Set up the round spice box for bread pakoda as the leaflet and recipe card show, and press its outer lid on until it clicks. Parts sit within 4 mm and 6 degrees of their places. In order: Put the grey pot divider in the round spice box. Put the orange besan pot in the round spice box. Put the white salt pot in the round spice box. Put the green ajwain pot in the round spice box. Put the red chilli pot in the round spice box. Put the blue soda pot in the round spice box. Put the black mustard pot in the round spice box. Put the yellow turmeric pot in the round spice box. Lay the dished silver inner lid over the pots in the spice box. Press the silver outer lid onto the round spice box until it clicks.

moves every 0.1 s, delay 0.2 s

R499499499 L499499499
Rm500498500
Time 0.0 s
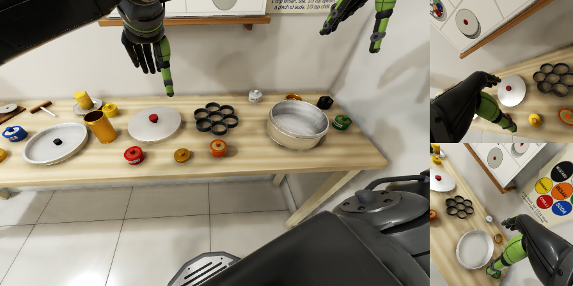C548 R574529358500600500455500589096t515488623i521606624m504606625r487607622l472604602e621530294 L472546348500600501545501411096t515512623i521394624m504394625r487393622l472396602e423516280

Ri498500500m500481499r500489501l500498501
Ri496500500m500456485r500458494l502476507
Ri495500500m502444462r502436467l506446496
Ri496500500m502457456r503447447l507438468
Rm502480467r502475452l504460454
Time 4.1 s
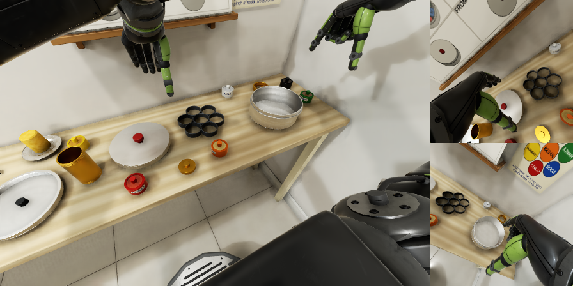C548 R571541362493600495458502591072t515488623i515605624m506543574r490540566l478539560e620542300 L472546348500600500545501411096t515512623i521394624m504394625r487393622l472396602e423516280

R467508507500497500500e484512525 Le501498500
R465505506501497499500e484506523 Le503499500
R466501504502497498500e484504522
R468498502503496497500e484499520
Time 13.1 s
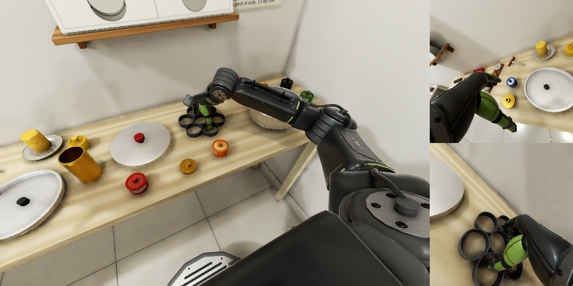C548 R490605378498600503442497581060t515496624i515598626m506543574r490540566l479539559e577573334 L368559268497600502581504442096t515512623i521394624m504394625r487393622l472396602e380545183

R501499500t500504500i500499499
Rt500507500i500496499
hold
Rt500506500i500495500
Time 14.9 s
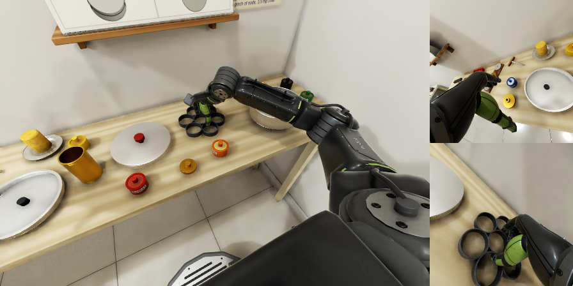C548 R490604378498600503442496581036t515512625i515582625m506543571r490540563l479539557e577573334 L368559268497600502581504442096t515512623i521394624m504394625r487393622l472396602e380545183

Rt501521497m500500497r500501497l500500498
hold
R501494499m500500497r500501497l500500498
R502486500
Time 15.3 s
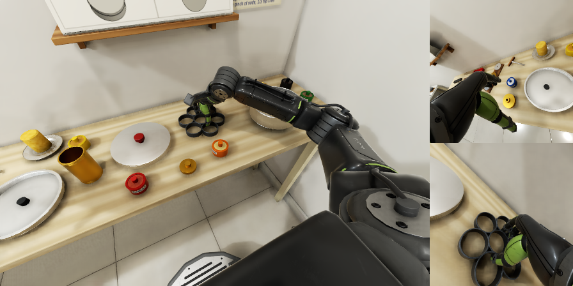C548 R490604378498600503442496581036t515512625i515582626m506544566r490540559l479540553e577573334 L368559268497600502581504442096t515512623i521394624m504394625r487393622l472396602e380545183

R507476502
R514468503500501500500m500501498r500501499l500501499
R523464506
R532464509500502500500
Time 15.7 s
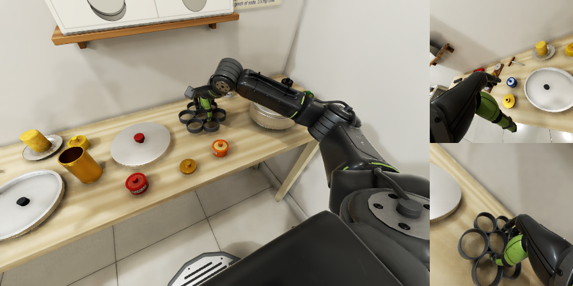C548 R492597379498600503442496581036t515512625i515582626m506544564r490541557l479540552e578571334 L368559268497600502581504442096t515512623i521394624m504394625r487393622l472396602e380545183

R539468511r499502499l500501499
R542473511500502500500
R545478512500503500500
R547483513500503500500
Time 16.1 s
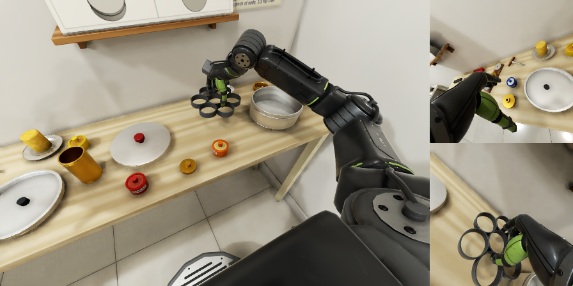C548 R506583383498600503444496583036t515512625i515582626m506545563r490543556l478541551e585564333 L368559268497600502581504442096t515512623i521394624m504394625r487393622l472396602e380545183

R549489513500503500500
R549494513500503500500
R549498514500503500500e526491481
R549502513500503500500e524491481
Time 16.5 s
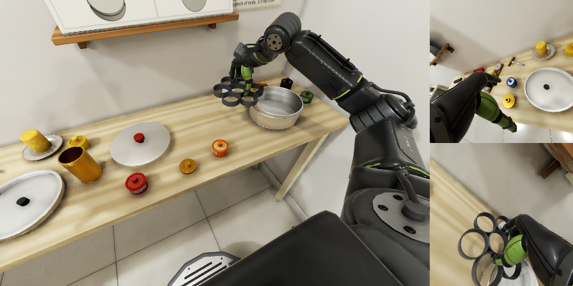C548 R528577390498600503448496585036t515512625i515582626m506545563r490543556l478542550e598559326 L368559268497600502581504442096t515512623i521394624m504394625r487393622l472396602e380545183

R549504513500503500500e522492481
R549506513500503500500
R545507512
R539507510501502500500
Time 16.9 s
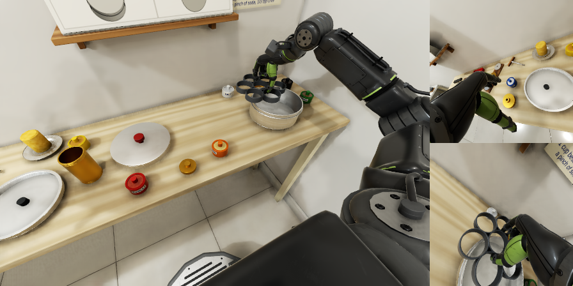C548 R546579395498600503451496587036t515512625i515582626m506545563r490543556l478542550e606556320 L368559268497600502581504442096t515512623i521394624m504394625r487393622l472396602e380545183

R530507508
R522505506
R512502503
R505500501
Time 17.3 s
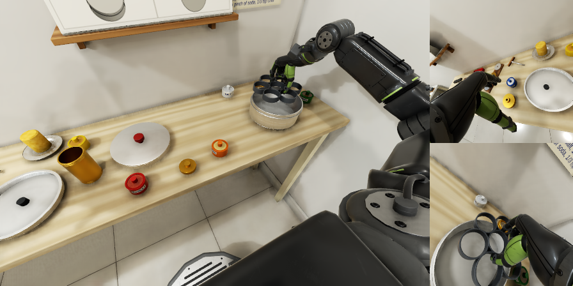C548 R561582400498600504453496588036t515512625i515582626m506545563r490543556l478542550e611554315 L368559268496600502581504442096t515512623i521394624m504394625r487393622l472396602e380545183

hold
hold
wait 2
R499499499
R498499499
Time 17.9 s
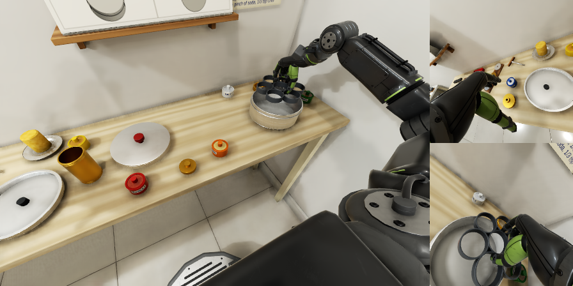C548 R564583401498600504454496588036t515512625i515582626m506545563r490543556l478542550e612554314 L368559268496600502581504442096t515512623i521394624m504394625r487393622l472396602e380545183

hold
hold
hold
R497499493
R495500485
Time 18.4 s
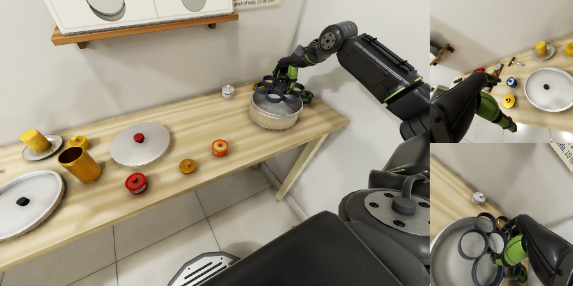C548 R563583400498600504454496588036t515512625i515582626m506545563r490543556l478542550e612554314 L368559268496600502581504442096t515512623i521394624m504394625r487393622l472396602e380545183

R493502479
R493503478
R496504485
R498504494
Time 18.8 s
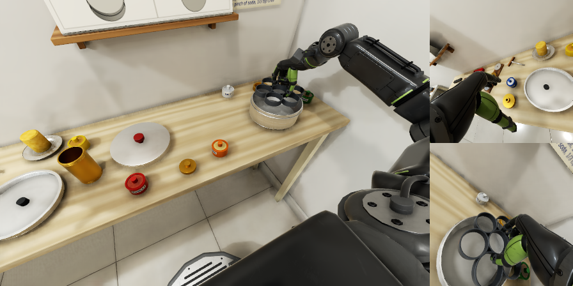C548 R561584394498600504453496588036t515512625i515582626m506545563r490543556l478542550e616551309 L368559268496600502581504442096t515512623i521394624m504394625r487393622l472396602e380545183

R499506499
R500506500
R500508500
R500510500
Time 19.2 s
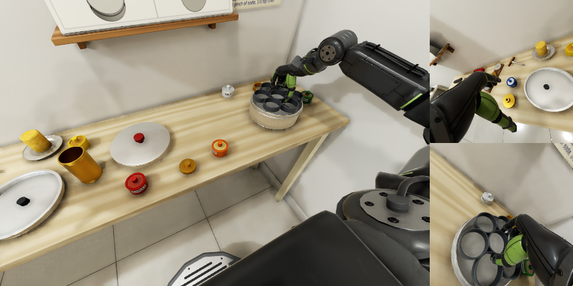C548 R560586391498600504454496588036t515512625i515582626m506545563r490543556l478542550e617550307 L368559268496600502581504442096t515512623i521394624m504394625r487393622l472396602e380545183

R500514500
R500518500
R500520500
R500520500
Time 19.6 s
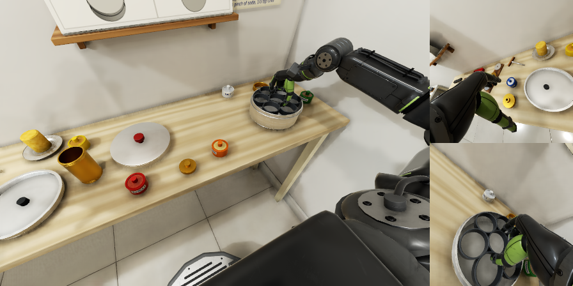C548 R560591391498600504453496588036t515512625i515582626m506545563r490543556l478542550e617551307 L368559268496600502581504442096t515512623i521394624m504394625r487393622l472396602e380545184

R500517500
R500514500
R500510499
R499507500t501516498i501484498
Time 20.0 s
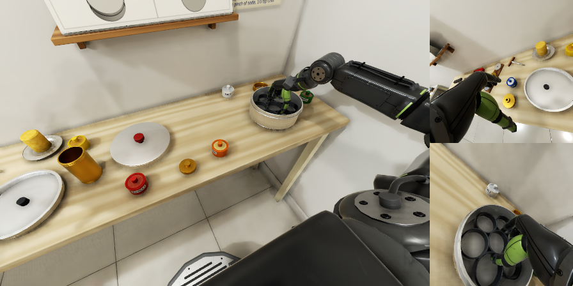C548 R560599391498600504453496588036t515512625i515582626m506545563r490543556l478542550e617551307 L368559268496600502581504442096t515512623i521394624m504394625r487393622l472396602e380545183

R500503500t500505500i500495500
R500501500t500499500i500501500
Rt500497500i500503500
Rt500495500i500505500
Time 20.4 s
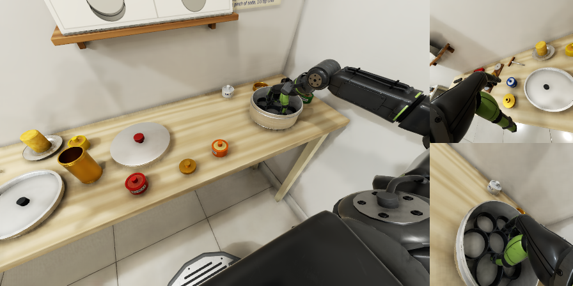C548 R560603391498600504453496588038t515511625i515583626m506545563r490543556l478542550e617552307 L368559268496600502581504442096t515512623i521394624m504394625r487393622l472396602e380545184

Rt500490500i500510500m500499505r500498504l501498504
Ri500508500m500498507r500499503l500499503
Rt500495500m500499509r500498507l501498506
Rm500500506r500499504l500499503
Rm500501505l501498503
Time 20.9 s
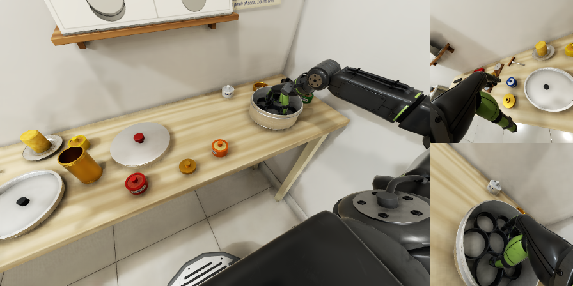C548 R560603391498600504453496588050t515502625i515592626m506543567r490542558l478540553e617552307 L368559268496600502581504442096t515512623i521394624m504394625r487393622l472396602e380545183

Ri500499500r500500502l501499503
Rr500500502l501500502
Rr500500502
R500498500r500500502l500500501
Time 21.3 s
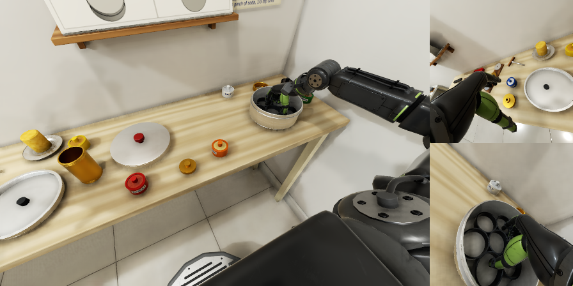C548 R560603391498600504453496588052t515501625i515592626m506544574r490541564l479539558e617552307 L368559268496600502581504442096t515512623i521394624m504394625r487393622l472396602e380545183

R500491500l500500501
R500483499
R499473499r500499501
R499465499
R498457499
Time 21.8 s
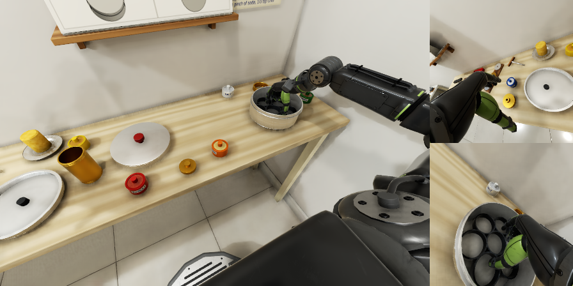C548 R560598391498600504454496588052t515501625i515592626m506544574r490541565l478539559e617551307 L368559268496600502581504442096t515512623i521394624m504394625r487393622l472396602e380545183

R495455496499499500500
R485462487499495500500
R474473477500491500500
R467486471500488500500
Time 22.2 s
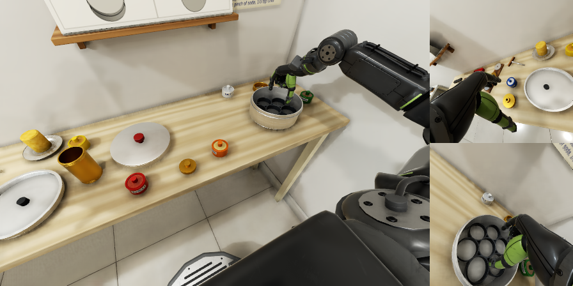C548 R559583391498600504453496588052t515501625i515592626m506544574r490540566l479539559e616551308 L368559268496600502581504442096t515512623i521394624m504394625r487393622l472396602e380545184

R464496469500486500500t500505500i500495500
R463504468500485500500t500511500i500489500
R463507469500483500500i500489500
R463509469500482500500t500510500i500489500
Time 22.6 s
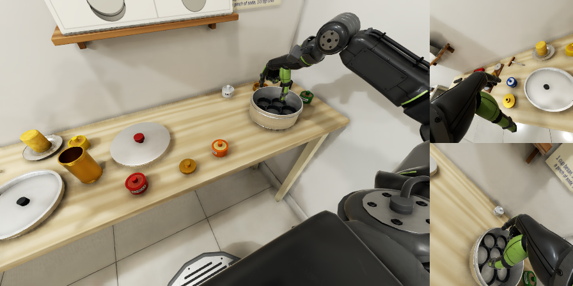C548 R545576378498600504437496578048t515503625i515589626m506544574r490540566l479539559e616551309 L368559268496600502581504442096t515512623i521394624m504394625r487393622l472396602e380545184

R463511470499482500500t500509500i500489500
R464513469499482500500t500509500i500495500e492506510
R464513469500483501500t500508500i500494500
R464512470500485501500t500502499i500494499
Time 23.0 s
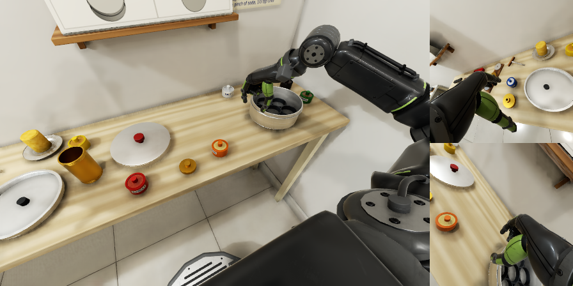C548 R531580366497600503421496561031t515514625i515577626m506544574r490540566l479539559e614553312 L368559268496600502581504442096t515512623i521394624m504394625r487393622l472396602e380545184

R465513470499486500500t500503500i499497500
R468512473500488500500t500506499i500493499m500500499r500500499
R472510476500491501500t500502500i499501500m500500501r500501500
R479507482500495501500i500501500
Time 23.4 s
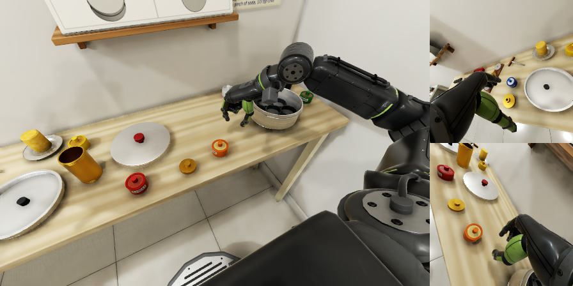C548 R514586351496600502408496539021t515521624i515571625m506544574r490540566l479539559e607559319 L368559268496600502581504442096t515512623i521394624m504394625r487393622l472396602e380545184

R486505488500497500500m500500501
R493502494
Rr500499500
hold
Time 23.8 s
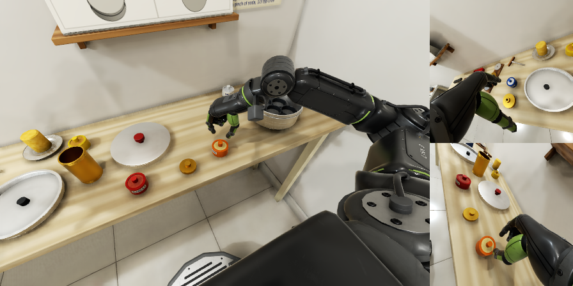C548 R507589344496600502405496532019t515523624i515571625m506544575r490541566l479539559e603562322 L368559268496600502581504442096t515512623i521394624m504394625r487393622l472396602e380545184

hold
hold
hold
R502500500
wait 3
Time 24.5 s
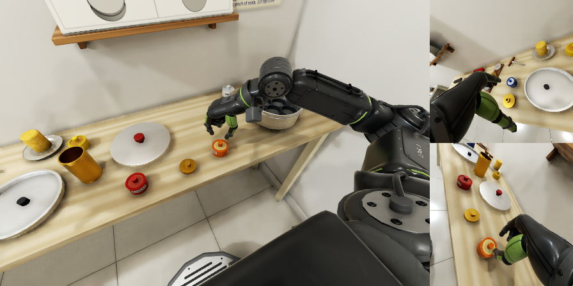C548 R506589344496600502405496532019t515523624i515571625m506544575r490540566l479539559e603562322 L368559268497600502581504442096t515512623i521394624m504394625r487393622l472396602e380545184

R501503499
R501508497
R501512496
R501514497
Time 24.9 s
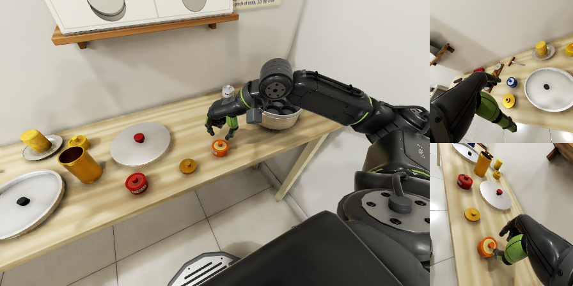C548 R507590343496600502405496532019t515523624i515571625m506544575r490540566l479539559e603562321 L368559268497600502581504442096t515512623i521394624m504394625r487393622l472396602e380545184

R501512499
R501508500
hold
hold
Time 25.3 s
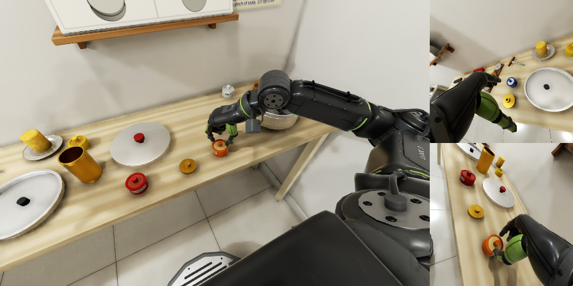C548 R507596342496600501405496532019t515523624i515571625m506544575r490540566l479539559e604563320 L368559268497600502581504442096t515512623i521394624m504394625r487393622l472396602e380545184

hold
Rt500505500i500495500
hold
Ri500495500
Rt500504500i500495500
Rt500504500i500495500
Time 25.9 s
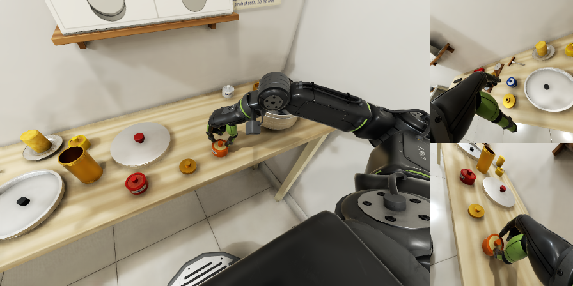C548 R507596342496600502405496532013t515527624i515567626m506543575r490540566l479539559e605563320 L368559268497600502581504442096t515512623i521394624m504394625r487393622l472396602e380545184

Ri500495500
Rt500504500i500494500
Rt500504500i500494500
Rt500504500i501494500
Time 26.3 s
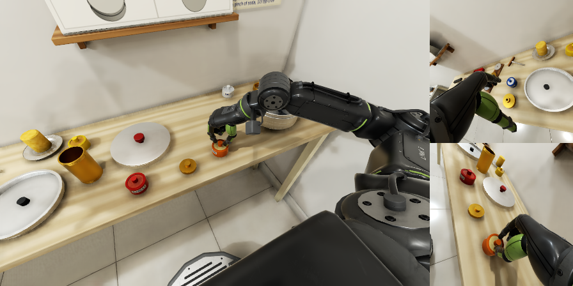C548 R507596342496600502405496532007t515531624i515562626m506543575r490540566l479539559e605563320 L368559268497600502581504442096t515512623i521394624m504394625r487393622l472396602e380545184

Rt500502500i500496499
Rt501507498i502492497m500500498r500501498l500500499
Rt501513496i502487495m500500497r500500497l501500497
Rt502515495i503486495
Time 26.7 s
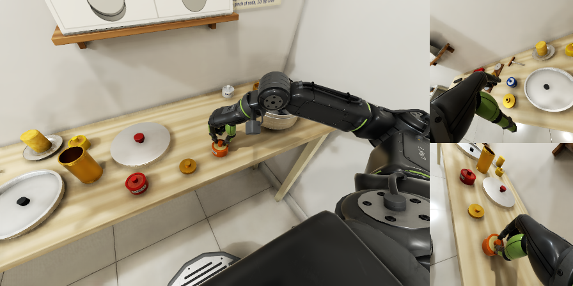C548 R507596342496600502405496532004t515532625i516558626m506544574r490540566l478539559e605563320 L368559268497600502581504442096t515512623i521394624m504394625r487393622l472396602e380545184

Rt501515495i502485495m500500497r500500497l501501497
Rm500500497r500500497l501501497
Rm500500497
Rt502514495m500500497r500500497l500500498
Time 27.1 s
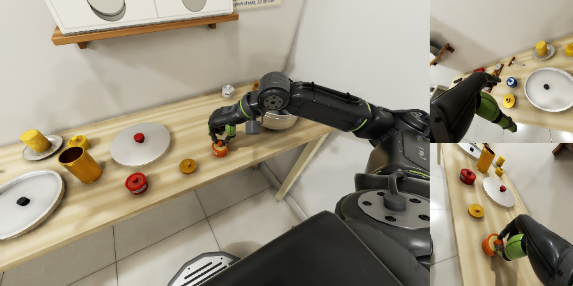C548 R507596342496600502405496532002t515534624i516558626m506544571r490540562l479539556e605563320 L368559268497600502581504442096t515512623i521394624m504394625r487393622l472396602e380545184

R500497500m500500497l500500498
R500492500
R502484501500501500500m500500497r500501498l500501498
R505478503500504500500
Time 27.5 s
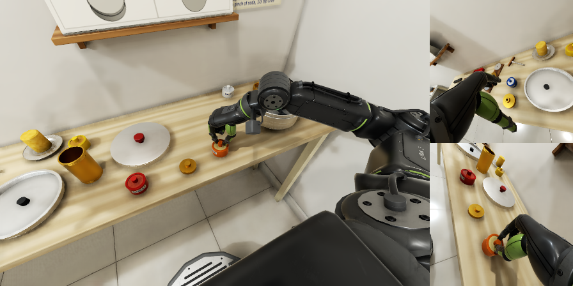C548 R507596342496600501405496532002t515533624i516557626m506544567r490540559l479540553e605563320 L368559268497600502581504442096t515512623i521394624m504394625r487393622l472396602e380545184

R509474507500507500500
R513472511500509500500m500501497r500501498l500501499
R518473515500511500500
R521477518500513500500
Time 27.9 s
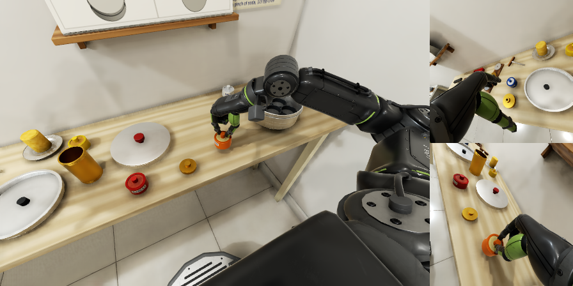C548 R509586345496600502408496539002t515533624i516557626m506544565r490541558l478541552e605561320 L368559268497600502581504442096t515512623i521394624m504394625r487393622l472396602e380545184

R522480519499515500500r499502499
R524483520500516500500
R525486521500517500500
R525489522500518500500
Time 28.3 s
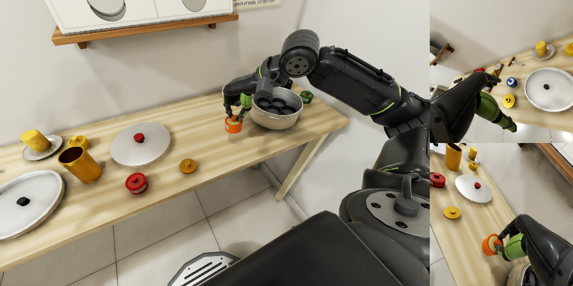C548 R518577352496600502418496557003t515533624i516557626m506545563r490542556l478541551e608556318 L368559268496600502581504442096t515512623i521394624m504394625r487393622l472396602e380545184

R526490523500518500500
R526492523500518500500
R526494523500519499500
R526496523500519499500
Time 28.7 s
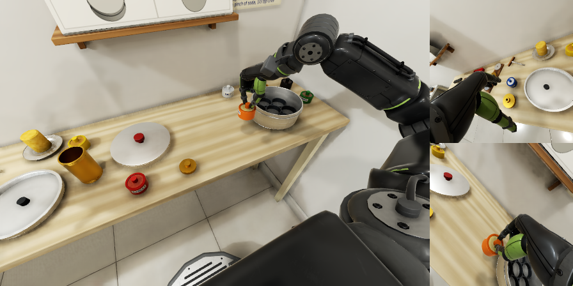C548 R529573362497600503435496576003t515533624i516557626m506545563r489543556l478541551e611553315 L368559268496600502581504442096t515512623i521394624m504394625r487393622l472396602e380545184

R526498523500518500500
R526499523501517500500
R527500523501517499500
R527501523500516499500
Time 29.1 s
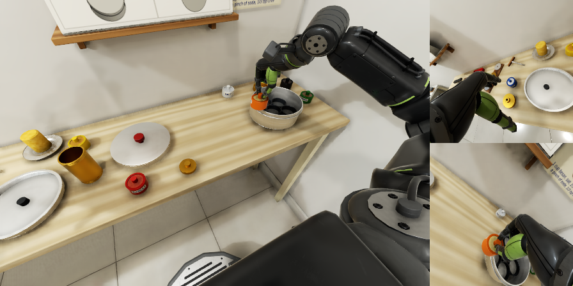C548 R541571374498600504461496592003t515533624i516557626m506545563r489543556l478541551e613552313 L368559268496600502581504442096t515512623i521394624m504394625r487393622l472396602e380545183

R526502523500515500500
R526504523500514500500
R524505522500511500500
R521506519500509500500
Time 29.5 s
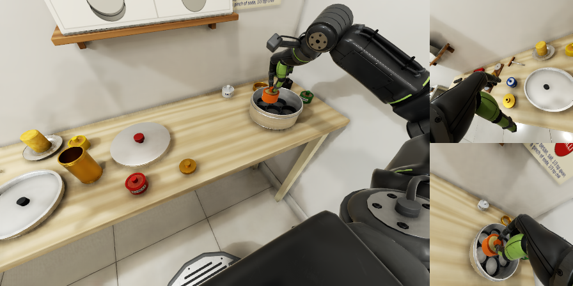C548 R551572383499600504481496598003t515533624i516557626m506545563r489543556l478541551e613552313 L368559268496600502581504442096t515512623i521394624m504394625r487393622l472396602e380545183

R517505515501506499500e501496500
R513504511501504499500e501496499
R508501506e501498499
R503500502e500502499
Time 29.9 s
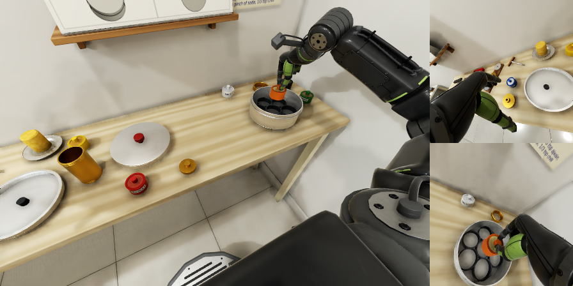C548 R559575390500600504492496600003t515533624i516557626m506545563r489543556l478541551e613552313 L368559268496600502581504442096t515512623i521394624m504394625r487393622l472396602e380545183

Re500501500
hold
hold
R499504500
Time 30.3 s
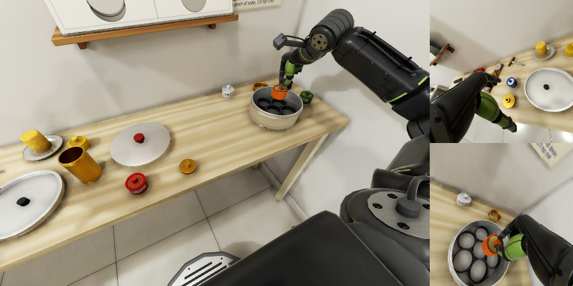C548 R561576392500600504493496600003t515533624i516557626m506545563r489543556l478541551e613552313 L368559268496600502581504442096t515512623i521394624m504394625r487393622l472396602e380545183

R499509500
R499516500500500501500
R500520500501500501500
R500523499
